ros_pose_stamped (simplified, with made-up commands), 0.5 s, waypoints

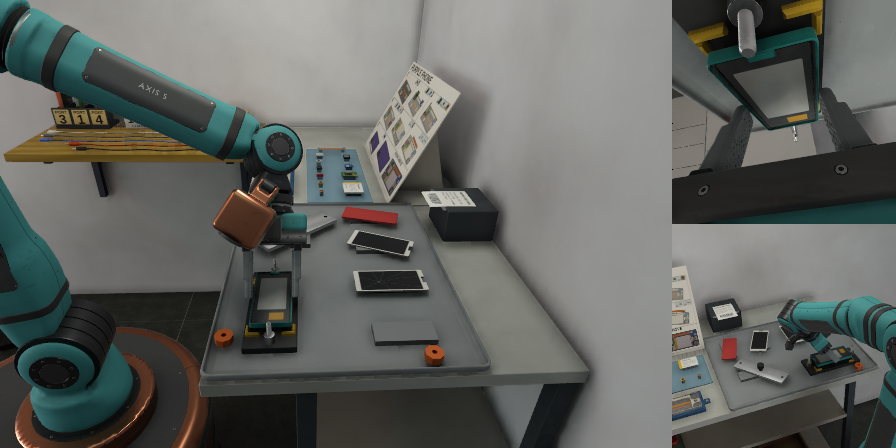R 445 -157 47, -10 -58 -81, 99 -17 0, 62. Camera 404 -705 473, 22 85 -49, 97 -23 3
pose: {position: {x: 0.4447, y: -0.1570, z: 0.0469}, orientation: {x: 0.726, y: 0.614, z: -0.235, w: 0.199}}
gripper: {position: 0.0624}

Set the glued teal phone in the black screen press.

pose: {position: {x: 0.4447, y: -0.1570, z: 0.0349}, orientation: {x: 0.727, y: 0.614, z: -0.235, w: 0.201}}
gripper: {position: 0.0565}
